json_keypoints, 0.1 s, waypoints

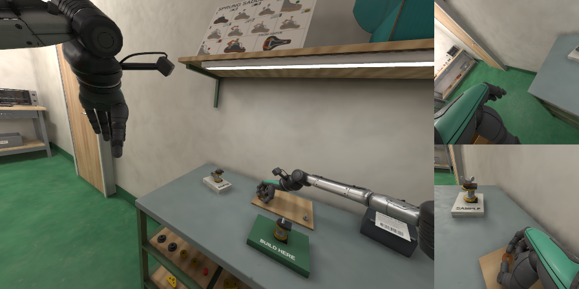R 548 -558 866, 14 38 -91, 94 -35 0, 8, tips 18 30 107, 18 62 108, 6 44 67, -10 40 60, -21 40 55. L 563 -28 1164, 0 0 -100, -100 0 0, 96, tips 15 12 123, 21 -106 124, 4 -106 125, -13 -107 122, -28 -104 102. Base. Camera 173 -48 1278, 81 -52 -27, -51 -85 10
{"right": {"points": [530.6, -603.0, 975.7, 534.8, -552.8, 865.9, 561.0, -562.6, 866.0], "thumb": [18.1, 30.0, 106.7], "index": [17.7, 62.3, 108.4], "middle": [6.5, 43.5, 67.1], "ring": [-9.8, 40.3, 60.0], "little": [-21.4, 40.1, 54.6]}, "left": {"points": [563.2, -27.7, 1284.3, 505.1, -27.7, 1164.4, 621.1, -27.7, 1164.3], "thumb": [15.1, 12.0, 123.1], "index": [21.1, -105.7, 124.2], "middle": [4.0, -106.2, 125.3], "ring": [-12.5, -106.9, 121.6], "little": [-28.1, -104.4, 102.2]}, "base": [0.0, 0.0, 0.000]}

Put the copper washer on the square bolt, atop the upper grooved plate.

{"right": {"points": [531.0, -603.0, 979.6, 538.4, -554.1, 869.8, 557.2, -561.0, 869.8], "thumb": [17.4, 32.0, 105.2], "index": [18.2, 57.6, 106.7], "middle": [6.5, 44.0, 66.3], "ring": [-9.9, 39.9, 59.7], "little": [-21.1, 39.5, 54.7]}, "left": {"points": [563.4, -28.0, 1284.3, 505.4, -28.0, 1164.3, 621.4, -27.9, 1164.3]}, "base": [0.0, -0.1, 0.000]}
